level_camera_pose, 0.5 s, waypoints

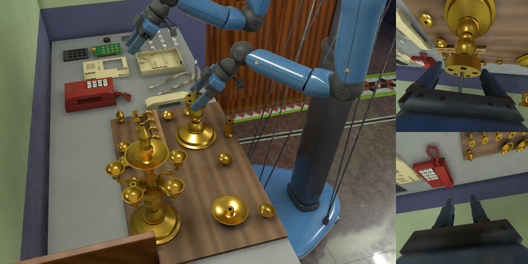R -232 663 1196, -63 76 -17, 27 0 -96, 39. L -7 768 1041, -65 76 -1, 1 0 -100, 90. Base. Camera 955, 0 66 75, 100 0 0
R442666549437576483527500404039 L498692510435576499501500400090 B500500500

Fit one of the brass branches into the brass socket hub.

L501676508435576499501500400090
